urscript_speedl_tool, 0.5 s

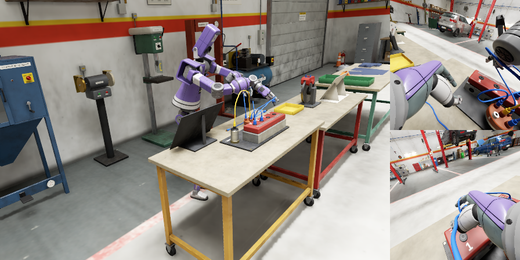R 562 551 2008, 71 70 3, 3 1 -100, 19, tips 15 40 122, 21 103 125, 7 46 65, -10 38 58. L 400 562 2207, 10 72 -69, -99 0 -15, 15, tips 15 -26 124, 15 -68 125, 7 -43 74, -10 -40 66. Base. Camera 791, -2 35 93, 100 7 0

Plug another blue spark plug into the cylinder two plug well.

speedl(in_tool([0.000, 0.000, 0.000, 0.00, 0.00, 0.00]), a=5) # right
rq_move(190) # right
set_thumb([0.000, 0.000, 0.000]) # right
set_index([0.000, 0.009, -0.003]) # right
set_middle([0.000, 0.000, 0.000]) # right
set_ring([0.000, 0.000, 0.000]) # right
speedl(in_tool([0.000, 0.000, 0.000, 0.00, 0.00, 0.00]), a=5) # left
rq_move(215) # left
set_thumb([0.000, 0.000, 0.000]) # left
set_index([0.000, 0.000, 0.000]) # left
set_middle([0.000, 0.000, 0.000]) # left
set_ring([0.000, 0.000, 0.000]) # left
set_base([0.000, 0.000, 0.000])
